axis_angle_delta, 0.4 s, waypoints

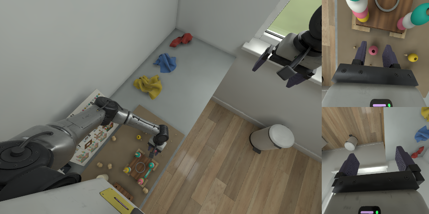R 611 -110 1448, 0 0 -100, 0 100 0, 94. L 243 111 894, -53 0 -85, 1 100 -1, 43. Base. Camera 207 32 1790, 31 21 -92, 56 -83 0

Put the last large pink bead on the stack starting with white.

right position: 0.0 0.0 0.0
left position: -0.2 -0.1 -2.4; rotation: 0.92 -0.40 -0.05 0.8
base: 0.0 0.0 0.0
